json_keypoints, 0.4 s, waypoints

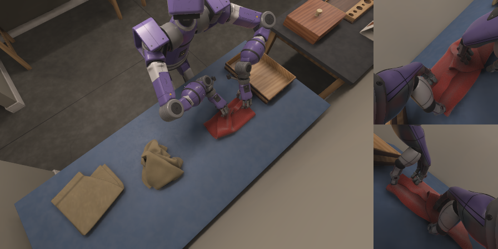R 416 -6 29, 24 3 -97, 97 10 24, 40, tips 15 19 124, 21 74 125, 4 75 125, -13 75 122. L 454 121 39, 0 0 -100, -94 34 0, 62, tips 15 -9 125, 21 -85 126, 4 -86 125, -13 -86 122. Base. Camera 698 -482 1059, -31 22 -92, 64 77 -3
{"right": {"points": [387.3, -9.6, 145.2, 386.8, -9.3, 21.5, 444.9, -3.3, 35.9], "thumb": [15.2, 19.3, 124.3], "index": [20.8, 74.3, 125.5], "middle": [4.2, 74.6, 125.1], "ring": [-12.8, 75.4, 121.7]}, "left": {"points": [453.9, 120.5, 159.0, 415.1, 134.8, 39.2, 492.0, 106.8, 38.9], "thumb": [14.7, -8.5, 124.5], "index": [20.8, -85.0, 125.6], "middle": [4.0, -85.7, 125.4], "ring": [-12.5, -85.9, 121.8]}, "base": [0.0, 0.0, 0.000]}

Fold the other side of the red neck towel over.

{"right": {"points": [387.8, -9.3, 138.6, 387.1, -9.0, 14.9, 445.4, -2.9, 29.3], "thumb": [15.1, 19.5, 124.3], "index": [20.8, 73.8, 125.5], "middle": [4.0, 74.9, 125.1], "ring": [-12.8, 76.0, 121.7]}, "left": {"points": [455.2, 118.8, 154.0, 416.6, 133.1, 34.1, 493.4, 105.1, 33.9], "thumb": [14.5, -8.5, 124.5], "index": [20.9, -84.4, 125.6], "middle": [4.0, -86.4, 125.4], "ring": [-12.5, -86.4, 121.8]}, "base": [0.2, 0.0, 0.000]}
